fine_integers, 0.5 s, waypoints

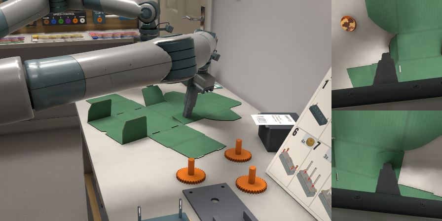R 737 27 20, -3 25 -97, 15 -96 -25, 0. L 703 237 74, 0 0 -100, 17 -99 0, 0. Base. Camera 63 -997 501, 47 81 -36, 87 -50 1
73670,2652,1975,-28758,-2258,213,0,70328,23705,7402,-31276,-2630,45,0,0,0,0

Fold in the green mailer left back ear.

73601,2727,1148,-28744,-2260,324,20,71272,18259,4512,-33253,-2699,-196,0,-8,-22,-8
